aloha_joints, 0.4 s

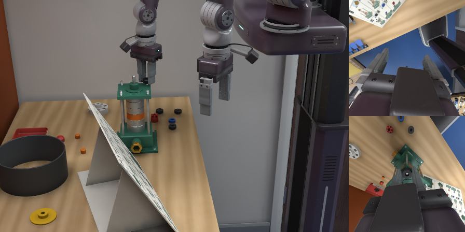R joints -15 42 36 86 0 16 143, 427 -92 219, 0 0 -100, -78 62 0, 28. L joints 35 14 36 123 -2 7 -68, 266 334 318, 0 0 -100, -57 -82 0, 94. Torso joints 934. Base. Camera 458 1505 855, -7 -90 -44, -100 8 -1
[0.614, 0.241, 0.635, 2.142, -0.042, 0.121, -1.180, 1.00, -0.257, 0.738, 0.626, 1.498, -0.003, 0.275, 2.502, 0.29, 0.934, 0.000, 0.000, 0.000]

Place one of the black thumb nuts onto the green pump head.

[0.613, 0.241, 0.636, 2.142, -0.043, 0.122, -1.178, 1.00, -0.256, 0.740, 0.628, 1.494, 0.006, 0.272, 2.761, 0.45, 0.934, 0.000, 0.000, 0.000]
